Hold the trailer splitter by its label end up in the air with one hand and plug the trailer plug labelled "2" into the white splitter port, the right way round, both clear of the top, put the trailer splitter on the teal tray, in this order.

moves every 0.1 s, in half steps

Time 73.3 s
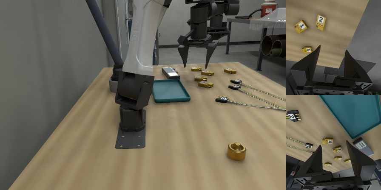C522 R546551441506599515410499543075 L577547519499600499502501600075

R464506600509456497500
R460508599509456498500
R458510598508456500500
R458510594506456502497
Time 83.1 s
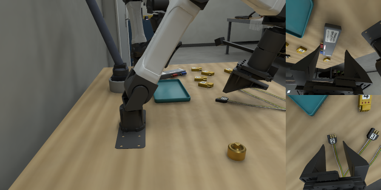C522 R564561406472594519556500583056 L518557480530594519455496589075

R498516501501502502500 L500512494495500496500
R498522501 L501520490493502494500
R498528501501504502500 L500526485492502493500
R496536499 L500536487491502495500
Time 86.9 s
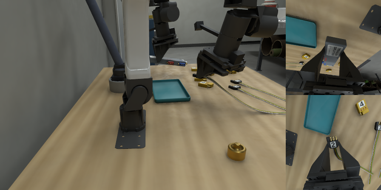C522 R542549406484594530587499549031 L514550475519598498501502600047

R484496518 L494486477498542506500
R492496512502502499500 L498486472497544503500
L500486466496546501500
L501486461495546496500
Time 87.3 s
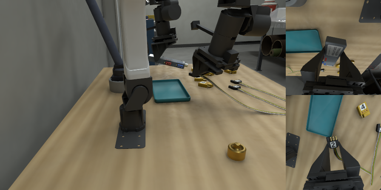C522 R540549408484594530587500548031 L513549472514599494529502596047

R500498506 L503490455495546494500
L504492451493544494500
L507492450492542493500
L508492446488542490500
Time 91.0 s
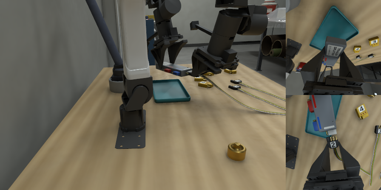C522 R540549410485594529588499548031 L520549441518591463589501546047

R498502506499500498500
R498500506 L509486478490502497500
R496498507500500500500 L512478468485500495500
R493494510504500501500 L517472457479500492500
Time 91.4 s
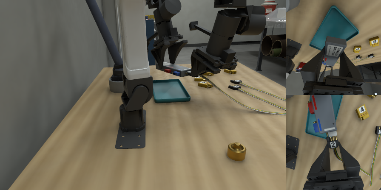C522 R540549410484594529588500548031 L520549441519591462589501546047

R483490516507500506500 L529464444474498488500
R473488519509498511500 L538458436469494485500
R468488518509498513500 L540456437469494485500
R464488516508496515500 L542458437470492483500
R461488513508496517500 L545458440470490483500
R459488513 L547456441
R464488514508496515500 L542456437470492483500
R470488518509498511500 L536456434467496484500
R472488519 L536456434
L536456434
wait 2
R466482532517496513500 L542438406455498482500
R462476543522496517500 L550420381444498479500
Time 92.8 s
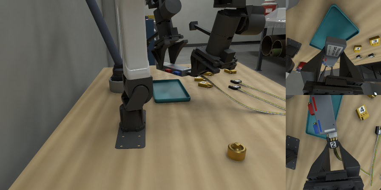C522 R539549411484594529588500548031 L521549440520590462589501547047

R453470553527498521500 L561402359433498474500
R444462561532496524500 L571382339422498468500
R432456567538488526500 L579360319411504461500
R424450573543484530500 L585342304402508456500
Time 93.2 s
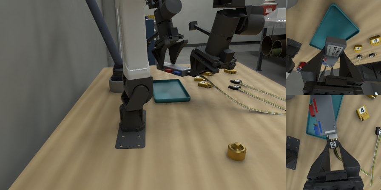C522 R539549412483594530587500549031 L522549440520590461589500545047

R428448575542496533500 L585338298399494460500
R434448576541510537500 L584338295396482465500
R428448575542498533500 L583338297399494462500
R422446573545480530500 L584336302401510454500
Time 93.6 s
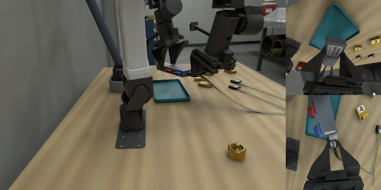C522 R539549412484594529588501547031 L522549439520590462588500547047

R426446574544490534500 L585334300398500457500
R434444574543506538500 L585334298396484463500
R430444575544496536500 L585336300397494459500
R425444571545482530500 L586336302399510453500
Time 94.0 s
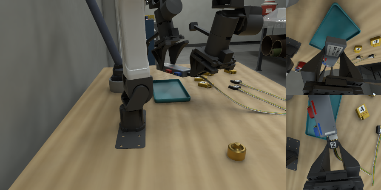C522 R539549412483594529588501547031 L522549439520590462588500547047

R428444573544492534500 L586336300399500455500
R436444575543506538500 L585336300394484462500
R434444576544496534500 L585336300397492459500
R428444573545482530500 L587336305402508452500
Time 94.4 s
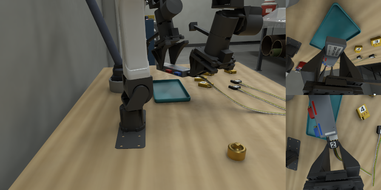C522 R538549412483594529588501547031 L521549439520590461588501547047

R430444573545492532500 L588336303399498455500
R438444575544508536500 L585336300394482462500
R434444574544498534500 L584336302397492459500
R427446570545482530500 L587336305402510452500
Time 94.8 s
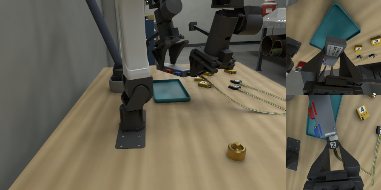C522 R538549412483594529588501547031 L522549439520590461588500547047

R431446571545492532500 L585336304398500457500
R439444574543508538500 L584336302396482463500
R435446572544498534500 L584336302397492459500
R429446571545482530500 L587338307401508454500
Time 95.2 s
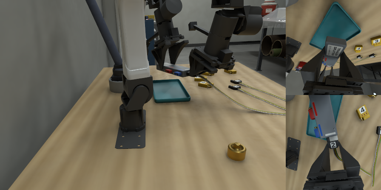C522 R538549412483594529588501548031 L522549439520590461588500547047

R433446572545492532500 L587336305400498458500
R439446574541506537500 L583336304396484463500
R435446572542496533500 L583336304397494459500
R431446571545484530500 L587338307401506454500
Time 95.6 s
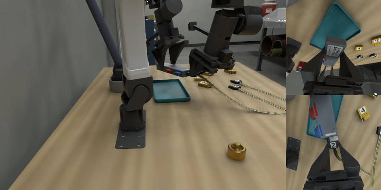C522 R538549412483594529588501548031 L522549439520590461589501546047

R435446572545494532500 L587336307400496458500
R439446572542506535500 L583336304396484463500
R435446572542496533500 L583336306397494459500
R431446571545482530500 L586336309401508454500
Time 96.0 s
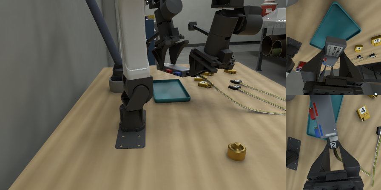C522 R538549412483594529588502548031 L522549439520590461589500546047

R431446571545486530500 L586336309400504456500
R437448571543496531500 L582342309401494460500
R446456561536498527500 L570364329412494466500
R457464552529498521500 L558392354427496472500
R467472540523496515500 L547416383442498477500
R478480531516498509500 L533438412457498483500
R490488520510498503500 L521460442472498490500
R502496507503498497500 L509478471487498496500
R514502496496500493500 L497492503502498501500
R524506484489500486500 L487504530513498506500
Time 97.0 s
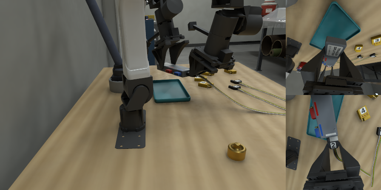C522 R539550411484595528588501547031 L520550440517591462589502545047

R526508483 L485506535517498507500
R522506488 L489504530513498506500
R514502496496500493500 L500496508504498501500
R505498504501498496500 L506486487495498496500
R505498504 L507484483493498496500
L509484484
hold
R506498502
R506498502501500496525
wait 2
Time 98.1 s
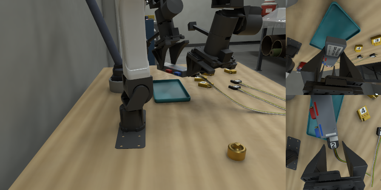C522 R539549412484595528588501547056 L521549439518591462589501545047

hold
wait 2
R507488496
R512478487501502498500
R520464475
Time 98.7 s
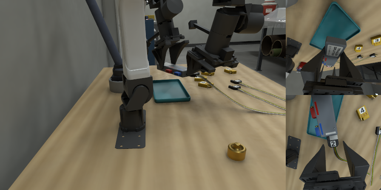C522 R540547410484595528588501547056 L521549439518591462589501545047

R526454462
R529452450499500498500 L506484485492500498500
R527458445 L507482490492502498500
R521468450498498499500 L506486500496508499500
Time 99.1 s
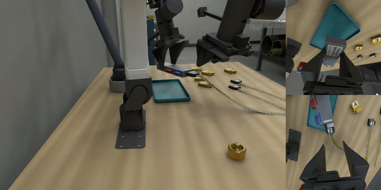C522 R545539401486595529589499546056 L521549440517591462590501544047

R513480462 L506488508498514499500
R506490479 L508490507497524497500
R503496488498500499500 L508494502493532494500
L505504504493536494500
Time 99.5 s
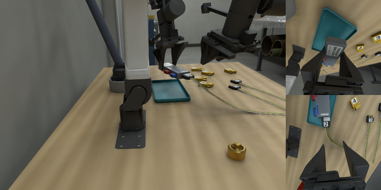C522 R546537398487595529589498546056 L521551442512592462596500529047

L505512504493538494500
L506524502495536496500
L506530500495532496500
L506524495494524498500
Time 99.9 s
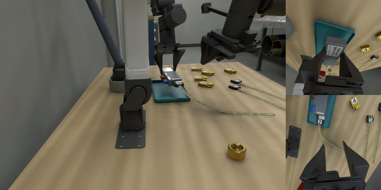C522 R546537398487595529589498546056 L522557445504592462600498506047

L504516493494516498500
hold
L503504490
hold
hold
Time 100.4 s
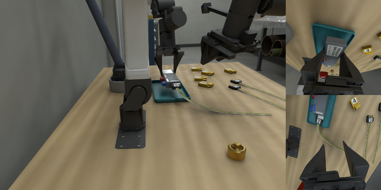C522 R546537398487595529589498546056 L522559445503592462600497502047

hold
L500506487496504501500
L496512486
L496516486498504501500
L496520486495506503500
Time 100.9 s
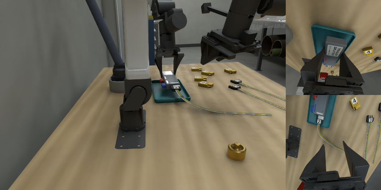C522 R546537398487595529589498546056 L521561445503593463600498501047

L494524484495506503500
L494528486
L496526486
L495522488
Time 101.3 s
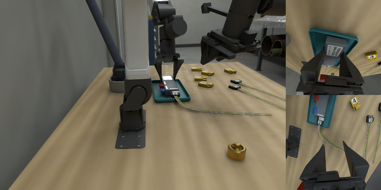C522 R546537398487595529589498546056 L520566445501593463600499500047

L498514487
L497512491496504501522
hold
hold
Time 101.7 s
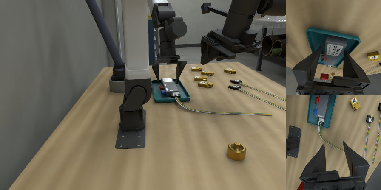C522 R546537398487595529589498546056 L521567443502592460600498500069

hold
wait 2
L497482491496504501500
L500456485492504500500
L500430485492502498500
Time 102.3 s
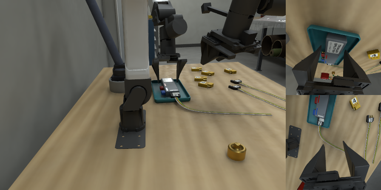C522 R546537398487595529589498546056 L521564443501592460600498499069

L500412485
L501404490
L497410495
L494430500
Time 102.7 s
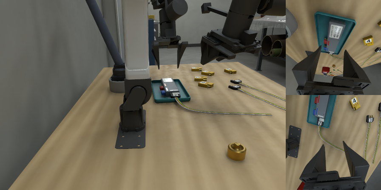C522 R546537398487595529589498546056 L521549442502591458600498499069

L496452501
L496470501
hold
hold
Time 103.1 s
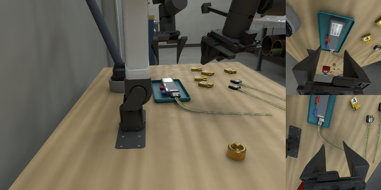C522 R546537398487595529589498546056 L521546443502591459600498499069

hold
hold
hold
hold
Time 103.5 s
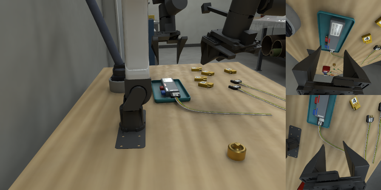C522 R546537398487595529589498546056 L521546443501591459600498499069

hold
hold
hold
hold
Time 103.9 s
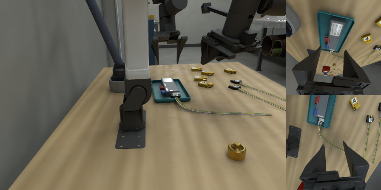C522 R546537398487595529589498546056 L521546443501591459600498499069

done
